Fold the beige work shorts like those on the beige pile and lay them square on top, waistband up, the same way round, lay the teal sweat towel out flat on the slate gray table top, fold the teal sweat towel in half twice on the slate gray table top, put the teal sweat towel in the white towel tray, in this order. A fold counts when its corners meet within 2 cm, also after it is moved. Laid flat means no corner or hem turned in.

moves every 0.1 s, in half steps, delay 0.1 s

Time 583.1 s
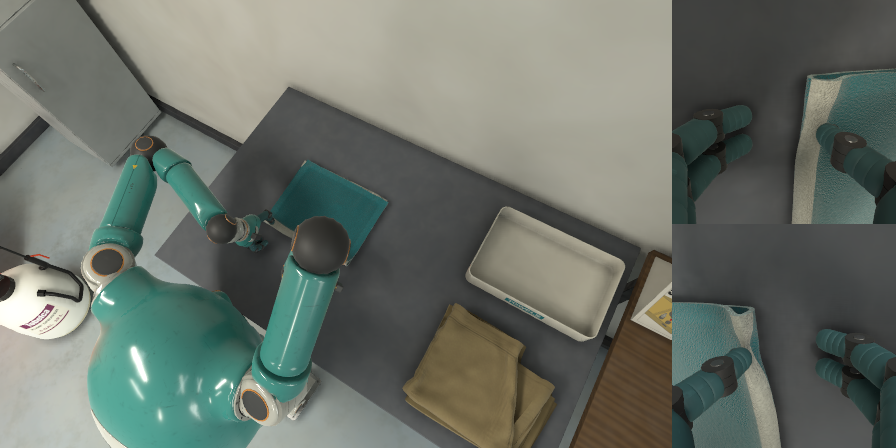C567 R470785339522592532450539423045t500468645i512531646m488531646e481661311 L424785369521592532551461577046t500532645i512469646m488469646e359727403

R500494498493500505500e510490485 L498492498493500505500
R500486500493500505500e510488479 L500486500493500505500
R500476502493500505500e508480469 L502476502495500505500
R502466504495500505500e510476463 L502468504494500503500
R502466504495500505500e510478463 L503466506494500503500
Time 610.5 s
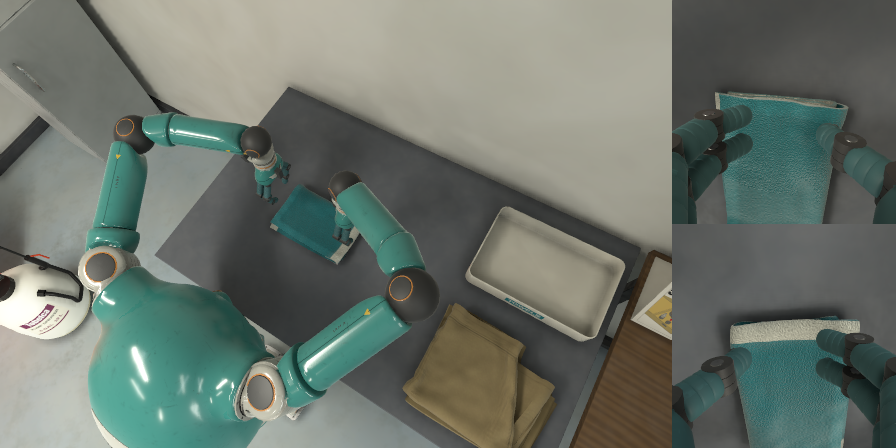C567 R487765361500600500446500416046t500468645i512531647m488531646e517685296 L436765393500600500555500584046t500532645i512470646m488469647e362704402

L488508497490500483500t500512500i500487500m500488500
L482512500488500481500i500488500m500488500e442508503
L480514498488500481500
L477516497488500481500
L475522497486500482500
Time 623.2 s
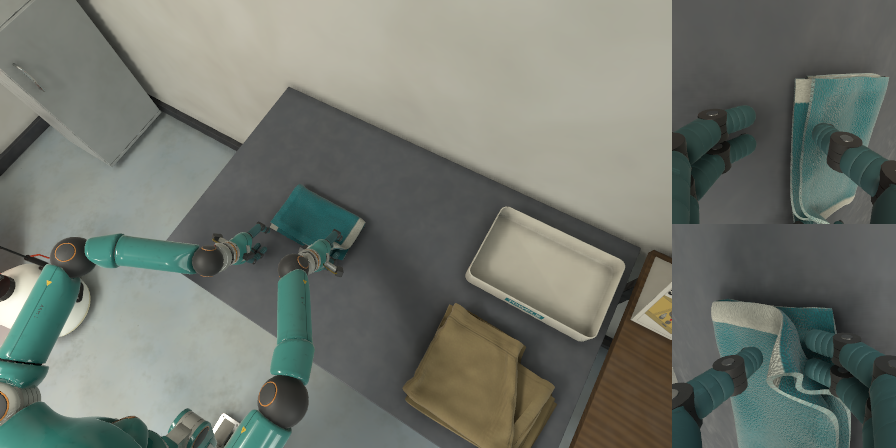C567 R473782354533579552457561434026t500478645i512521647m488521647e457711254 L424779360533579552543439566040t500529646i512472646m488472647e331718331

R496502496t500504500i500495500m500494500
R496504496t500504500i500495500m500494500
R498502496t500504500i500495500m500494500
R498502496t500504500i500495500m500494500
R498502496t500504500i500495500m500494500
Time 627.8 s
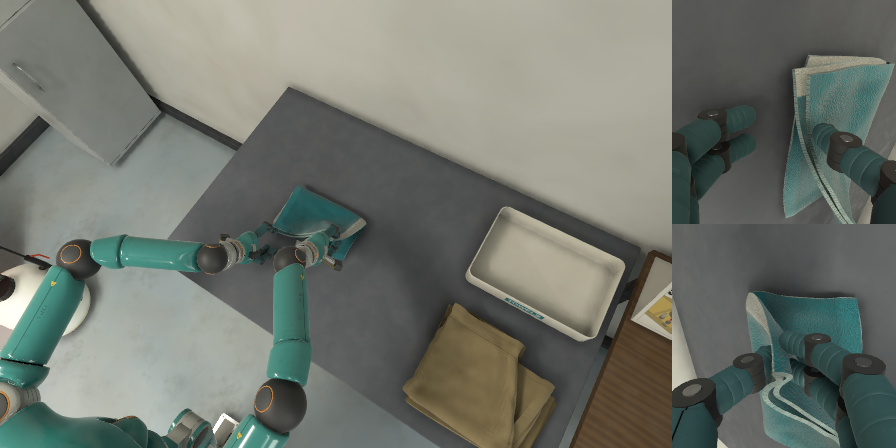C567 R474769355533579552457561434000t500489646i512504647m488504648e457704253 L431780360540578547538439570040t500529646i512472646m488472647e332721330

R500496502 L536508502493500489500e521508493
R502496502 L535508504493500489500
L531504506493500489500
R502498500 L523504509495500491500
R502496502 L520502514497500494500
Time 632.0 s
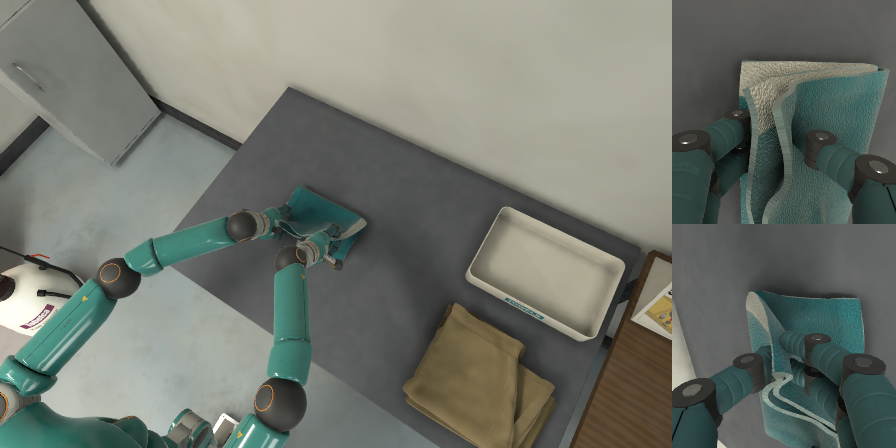C567 R474770356533579552457561434000t500489646i512504647m488504648e457705253 L440784375528587542547450573006t500511646i512488647m488489647e356724319

Lt500494499i500505499m500507499
Lt500498499i500506500m500508499
Li500507499m500509498
Li500507499m500504498
Li500508499
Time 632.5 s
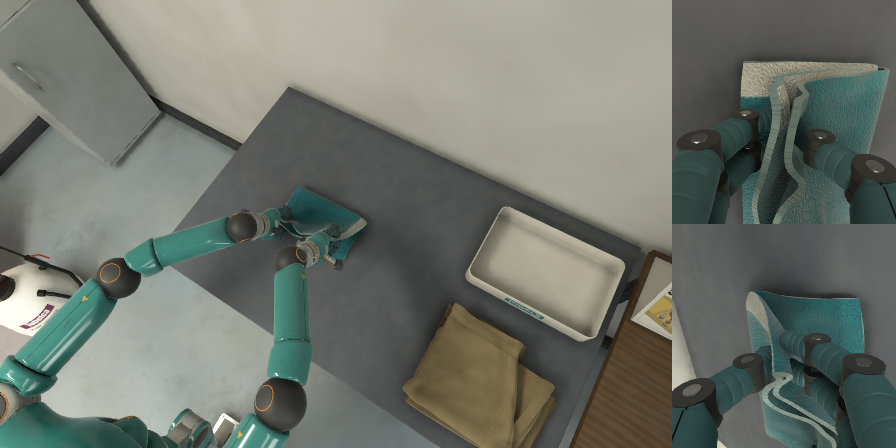C567 R474770356533579552457561434000t500489646i512504647m488504648e457705253 L440784375527587542547450573003t500513647i512492648m488494648e356724319

Lt500489495i500507496m500509496
Lt500478489i500515492m500518492
Lt500468481i500523486m500526486
Lt500466479i500525486m500527485
Li500525486
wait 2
R500498496 L498494500502500500500
R499496494498500500500 L496486500
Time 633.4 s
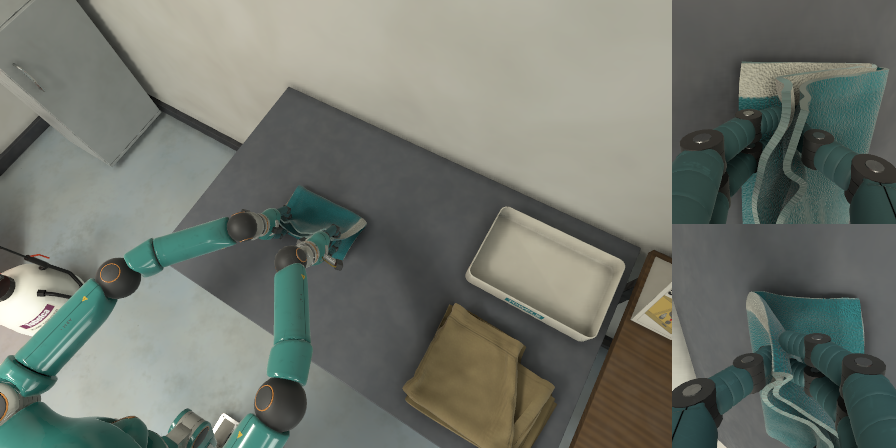C567 R474770356533579552457561434000t500489646i512504647m488504648e457705253 L440784375528587542547450573000t500510646i512494647m488495647e356724319

R499494494496500502500 L494480501502500500500
R499496492494500503500 L494478501502500500500
R501494490496500502500 L494474501502500498500
R499492490496500502500 L492470501502500498500
R499492488496500502500 L492468501502500500500
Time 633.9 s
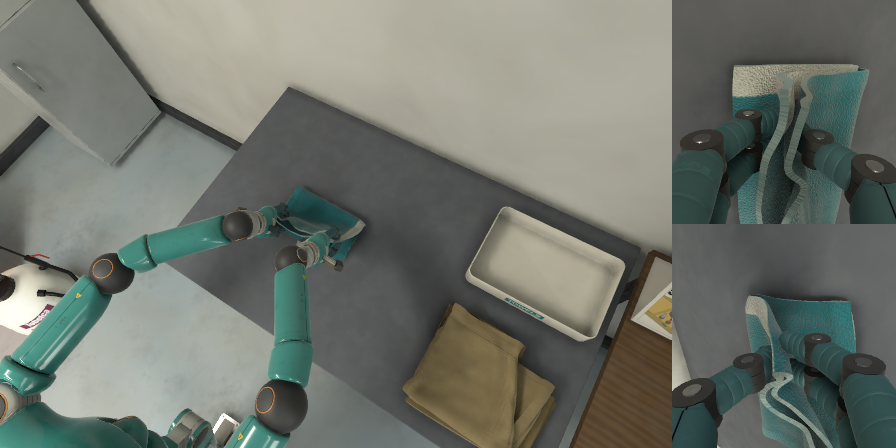C567 R474768353532581549456558432000t500489646i512504647m488504648e458703252 L438777375529585544546448572000t500510646i512494647m488495647e351720322

R498492486496500502500 L490468503504500500500
R498490486496500502500 L492468503
R496490486496500502500 L490466501502500498500
R496484484495502505500 L490464497498500500500
R494478483493502505500 L488462497494500503500
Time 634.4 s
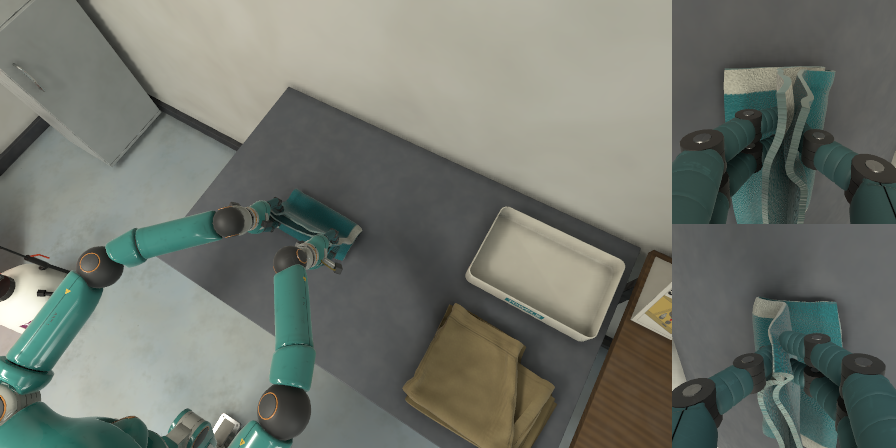C567 R473766349530584546454555430000t500489646i512504647m488504648e460700249 L436768375530584545546446570000t500510646i512494647m488495647e347715324

R494470481493500505500 L487460491493500505500
R491466477493500505500e504470485 L482458486493498505500
R491458473493502505500e504464485 L480454480493498505500
R489452471492502503500 L475454477493500505500
R488448469492500503500t500532480 L475454475493500505500
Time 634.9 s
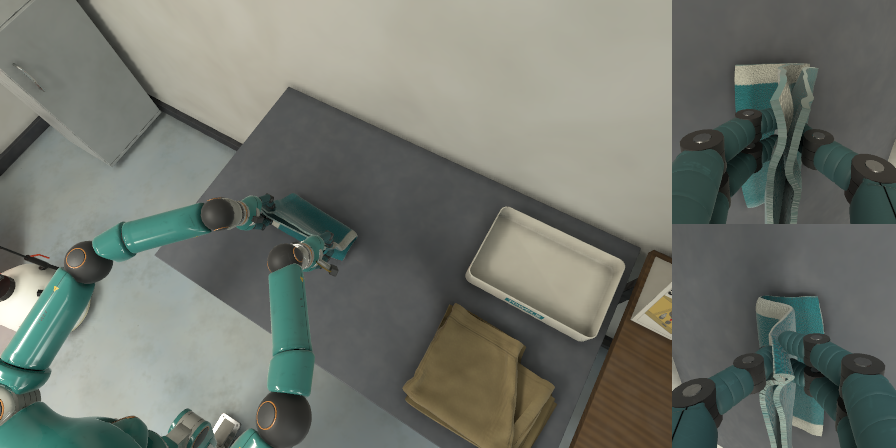C567 R469756344525588541452548426000t500489646i512504647m488504648e461693246 L432757371526588540548452574000t500510646i512494647m488495647e344708325

R488450467491500505500 L473456473493498507500
R488448467493502505500 L474454469493498507500
R488450465493502505500 L472456469493500505500
R486454465492502503500e500468482 L472460469493500505500
R486460465490502503500e498470482 L472464471493498505500e480472502
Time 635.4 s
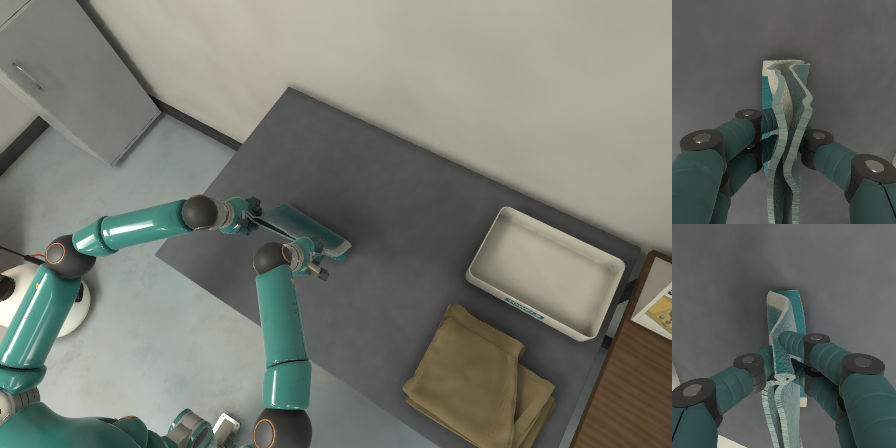C567 R465744336522591535451541424000t500489646i512504647m488504648e463686241 L426746363523591534550459576000t500510646i512494647m488495647e340702326

R486466463491502505500e502476482 L472468471493498507500
R485466461493502505500e504474479 L472466471493498507500
R485470459492502503500i500477486 L470470467493498505500
R481472456490502503500 L468472464493500505500
R479470454491502505500 L467470462493500507500
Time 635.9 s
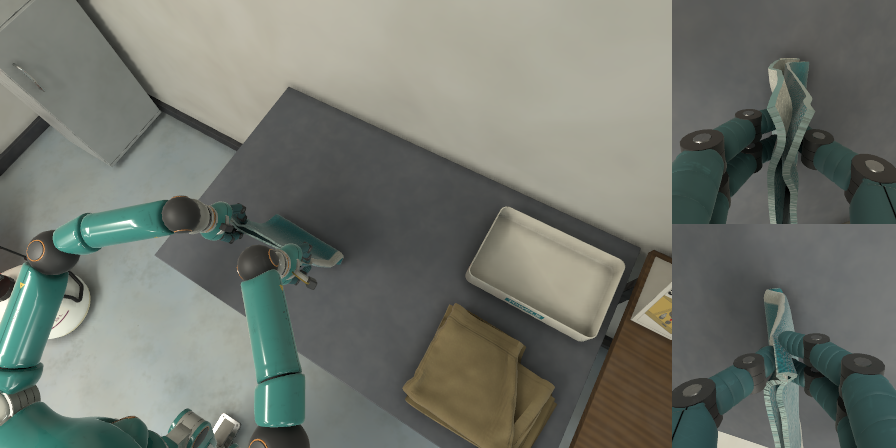C567 R458733325518594529449533421000t500490646i512504647m488504648e463678235 L419736352519594528551466579000t500510646i512494647m488495647e334694326

R478472452491502505500 L465470460491498507500
R478472452490502503500 L467472456491498507500
R476472450490502503500 L465474456493498507500
R476474450492500503500e503476471 L465474458493498505500t500468480
R476476452493500505500e501478474 L467474458493498505500
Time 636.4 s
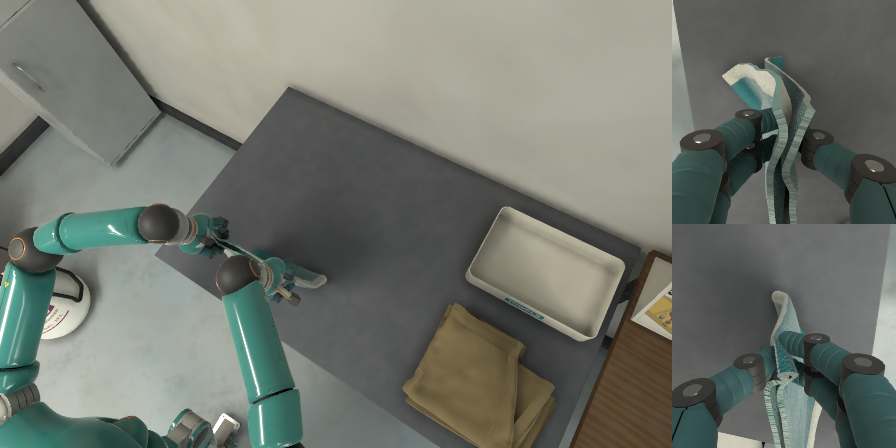C567 R450725313513597522448525419000t500490646i512504647m488504648e465672228 L411728339514597521553474581000t500510646i512494647m488495647e329690326

R477476454491502505500e501482478 L467476458491500507500
R477478454490502503500 L469478459491500507500
R479480458490502503500 L472478463493498505500
R481482460491502505500 L472482463493498507500
R484482466491502505500 L474484469491500507500
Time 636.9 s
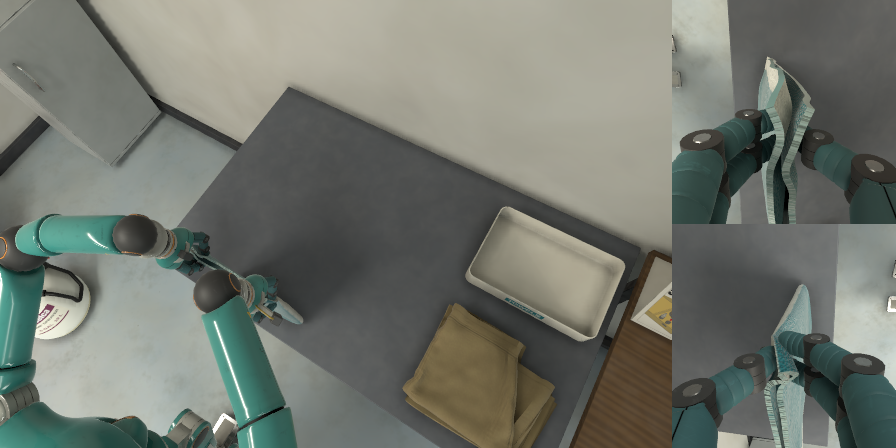C567 R444720302509598515447518417000t500490646i512504647m488505648e465669224 L404723329510598515553482582000t500510646i512494647m488495647e326687325

R486486469491500505500 L479486472491500505500
R489488475492500503500 L481488478493498505500
R491490479492502503500 L484488484493500507500e495482493
R496494486494502503500e496492496 L491494491495500505500
L496498498
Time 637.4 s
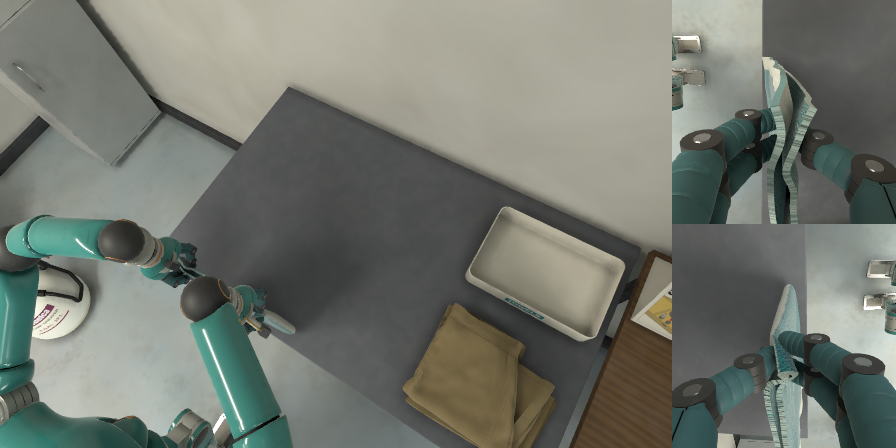C567 R439716294505600508446509416000t500490646i512504647m488505648e465667221 L399719321505600508554491583000t500510646i512494647m488495647e324683324

hold
hold
hold
hold
hold
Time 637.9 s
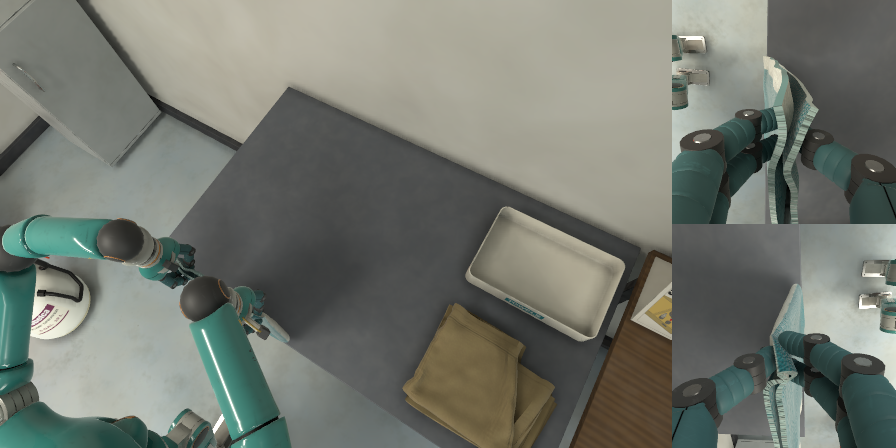C567 R439715294504600508446509416000t500490646i512504647m488505648e465667221 L399718320505600507554491583000t500510646i512494647m488495647e324683324

hold
hold
hold
hold
hold
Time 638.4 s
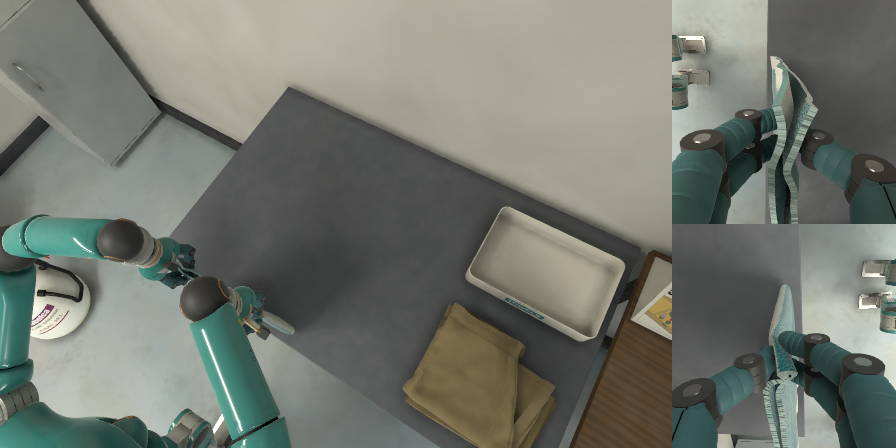C567 R439715294504600508446509416000t500490646i512504647m488505648e465667221 L399718320505600507554491583000t500510646i512494647m488495647e324683324

hold
hold
R506506501496500500500 L498506504498500502500
R506510503494500501500 L501510506496500502500
R509514505494502503500 L501514508495498505500
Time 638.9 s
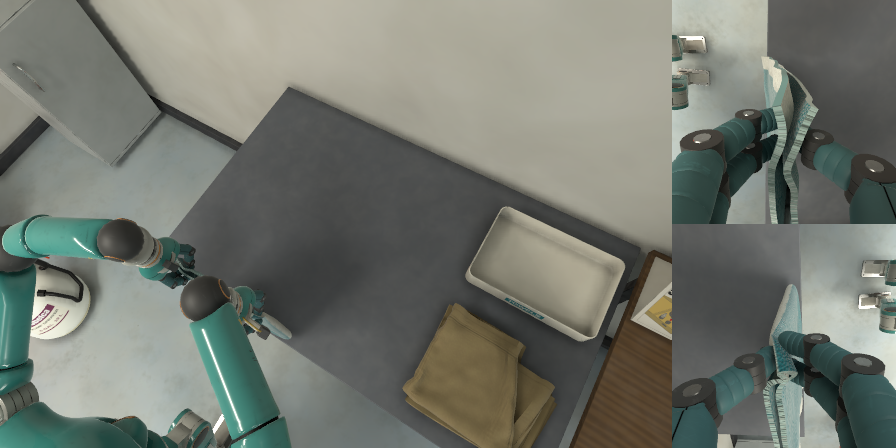C567 R439716294504600507446508416000t500490646i512504647m488505648e465667222 L399719320505600507554492583000t500510646i512494647m488495647e324683324

R509516505494502503500 L501516510495498505500
R509518507494500503500 L503518510495500505500
R509520509494500501500 L503518512494500503500
R511520509494502501500 L503520512494500503500
R511520509494502503500 L503520512495500505500
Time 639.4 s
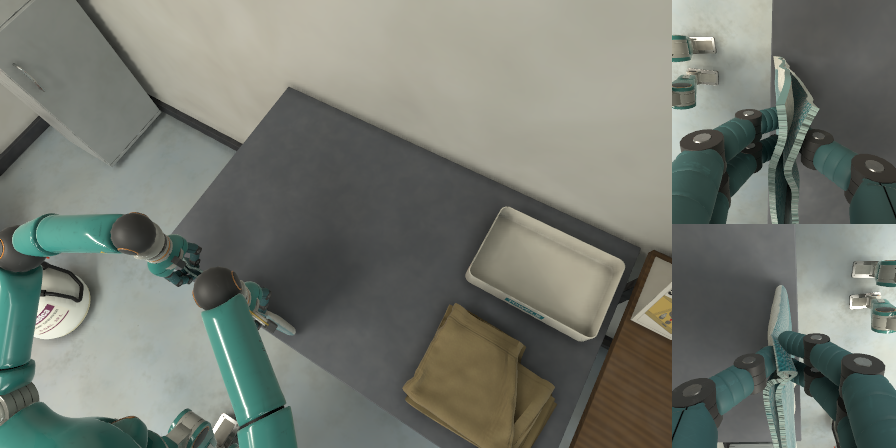C567 R440720297501600502446502416000t500490645i512504647m488505648e465670226 L400723322502600502555498584000t500510646i512494647m488495647e327686325

R513520511494500503500 L506520513495500505500
R514520513494500503500 L506520515495498505500
R516522516492502503500 L506520519495498505500
R516522518492502503500 L509522521495500505500
R518522520494500503500 L511522523495500505500
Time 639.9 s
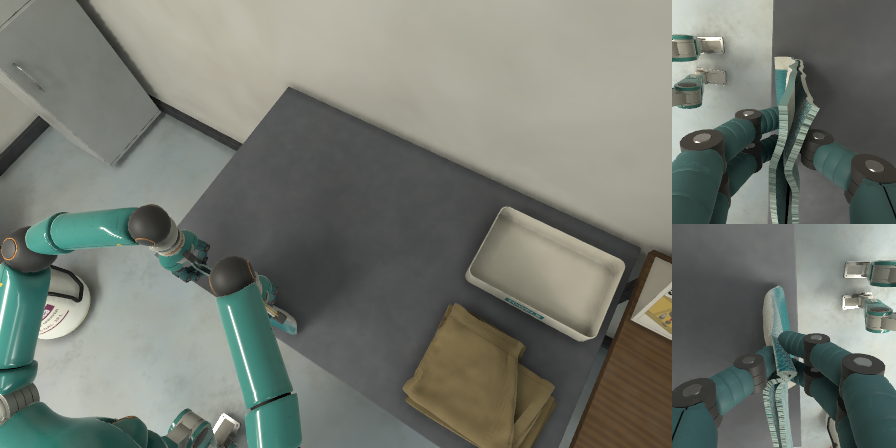C567 R442725300497600497446496416000t500490645i512504647m488505648e464674230 L402728325498600497554504584000t500510646i512494647m488495647e330689325

R518522520494500503500e491514523 L511522523493500505500e520506496
R518524520492502503500e487514526 L511524525493500505500e519500494
R518524520492502503500 L511522525495500505500e519504494
R521524522494500503500 L513522525495498505500
R521524522494500501500 L513526525495498505500
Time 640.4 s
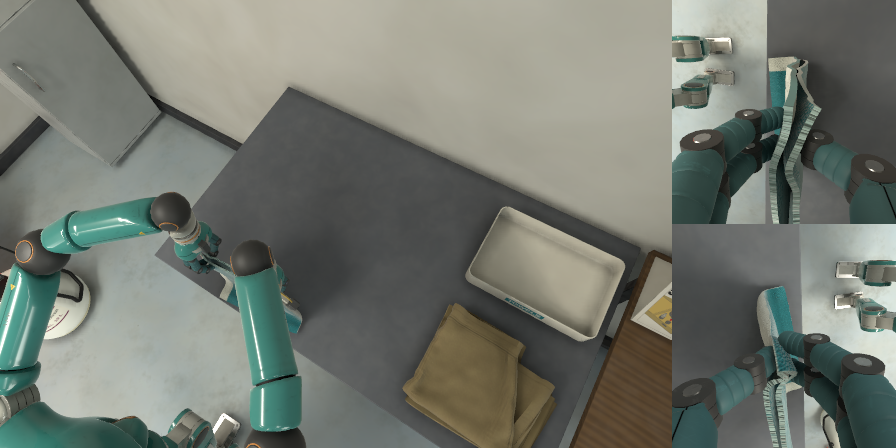C567 R446731306493599491446488417000t500490645i512504647m488505648e461679238 L406734331494599490554511583000t500510646i512494647m488495647e338691324

R521526522 L511526527498500502500
R519526522502502498500 L511524527502500500500
R521526522504502496500 L511526527504500498500
R521526522504500496500 L513528527506500497500
R521528524504500496500 L513528529506498497500
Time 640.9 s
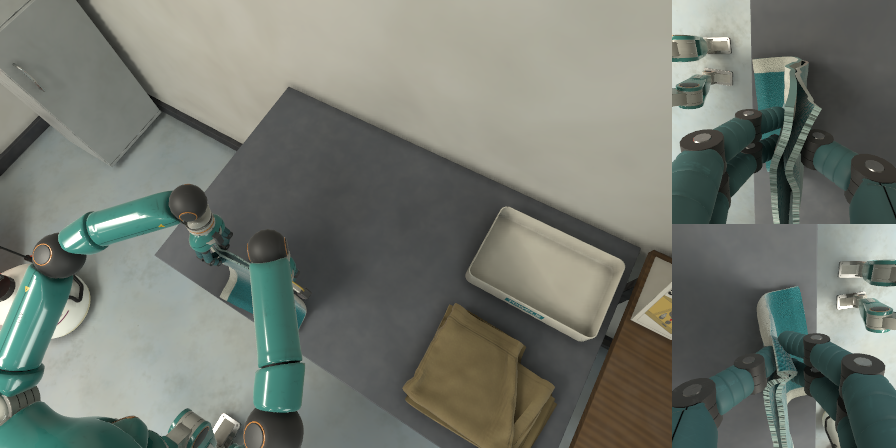C567 R450737312493599491446488417000t500490645i512504647m488505648e459684243 L410740337494599490554512583000t500510646i512494647m488495647e342694323

R521528524504500496500 L513528529
R521528522504502496500 L511530527504500498500
R520530518504502496500 L509530523506500497500
R516528514504500496500 L507528521
R513528511504500496500e500506500 L506528517506500497500
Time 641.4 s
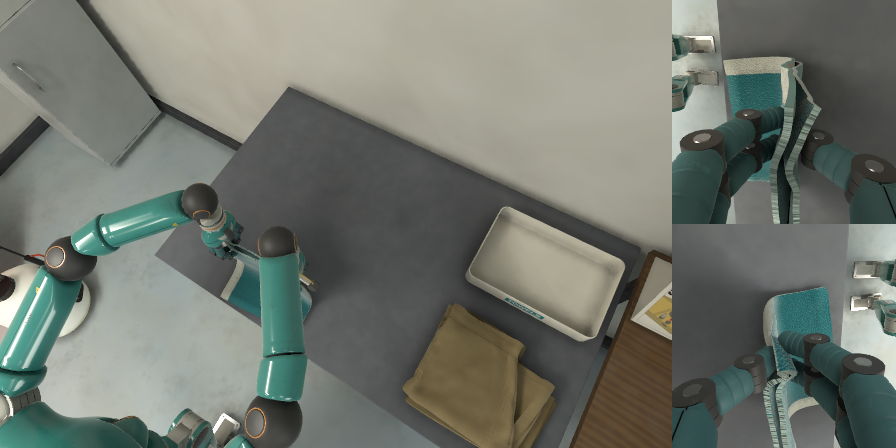C567 R454745318495600494446493416000t500490645i512504647m488505648e458690247 L414748344497600494554507584000t500510646i512494647m488495647e346699323

R511528507509502493500 L504528514509500495500
R508526503513502488500 L499526510515498492500
R508526501515500488500 L499526508517498490500
R508526499517500488500 L499526508517500490500
R508528499517502488500 L499526508517500490500
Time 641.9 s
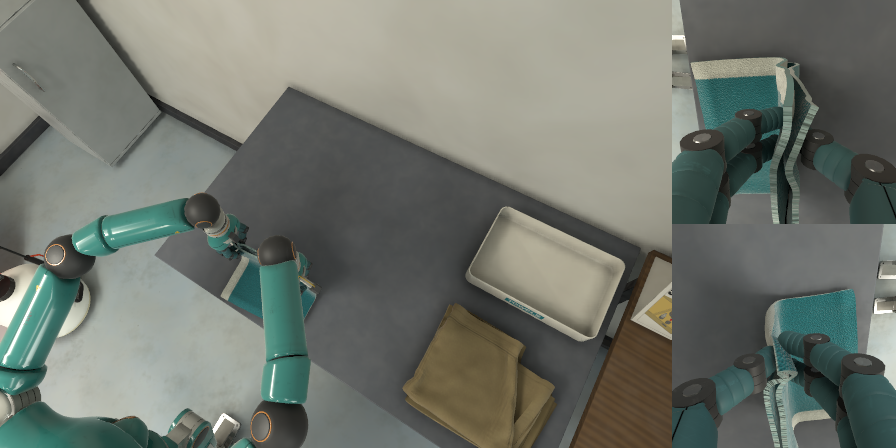C567 R455751320502600503446504416000t500490645i512504647m488505648e461689244 L416754346503600504554496584000t500510646i512494647m488495647e341700325

R506526499517502488500 L499528508517498490500
R506526499517502488500 L497528508517498490500
R508526499515502488500 L497526506517500490500
R506526497515500488500 L496524504517500490500
R506526497517500488500e508490485 L496524504517498490500
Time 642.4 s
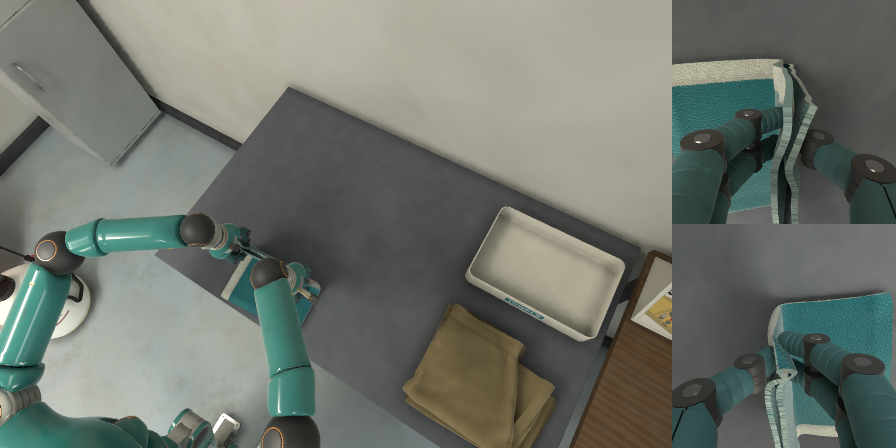C567 R456758321513597520447524419000t500490645i512504647m488504648e467688237 L417761347513597520553476581000t500510646i512494647m488495647e333702328

R505524495515502488500 L494524503515498490500
R503522492515502488500 L492524499515498492500i500524486
R498524486513502488500 L489524495515500492500
R496524482513502490500 L487524491513500492500
R494524481513500490500 L484522488513498490500
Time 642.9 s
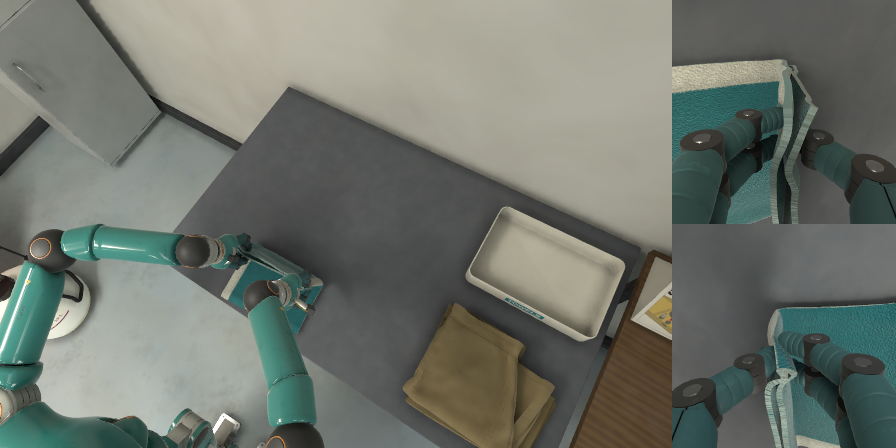C567 R455764320521592533450539423000t500490645i512504647m488504647e468686235 L416766347521592533551461577000t500510646i512495647m488495647e329703330

R493522479513500490500 L482522484515498490500
R493522475515502490500 L482522484515500492500
R491522475515502490500 L482522484513500492500
R491522475513502488500 L482522484513498492500
R491522477513502490500 L482522484515498492500
